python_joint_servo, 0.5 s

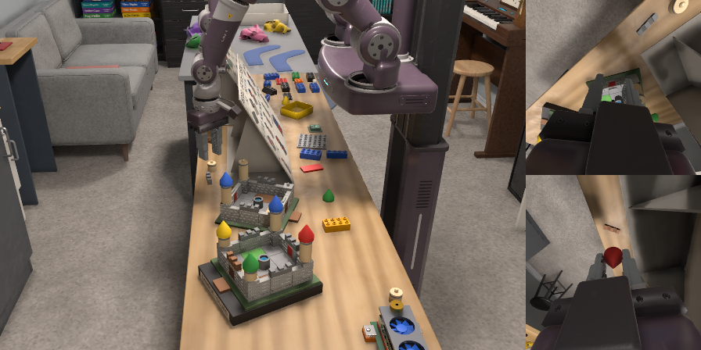R joints -4 32 27 90 -1 30 100, 473 -160 177, 1 -1 -100, -100 9 -2, 30. L joints 0 41 19 94 -1 26 -49, 471 193 145, -1 0 -100, -75 -66 0, 34. Torso joints 806. Base. Camera 409 1455 770, -5 -87 -48, -100 6 0
right.servo_j([-0.074, 0.562, 0.467, 1.573, -0.016, 0.524, 1.751])
right.gripper.move(0.030)
left.servo_j([0.007, 0.720, 0.323, 1.645, -0.012, 0.457, -0.850])
left.gripper.move(0.034)
torso.move(0.806)
base.move(0.000, 0.000, 0.000)

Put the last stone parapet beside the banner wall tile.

right.servo_j([-0.137, 0.476, 0.428, 1.606, 0.002, 0.624, 1.799])
right.gripper.move(0.000)
left.servo_j([-0.220, 0.966, 0.329, 1.436, 0.018, 0.408, -1.206])
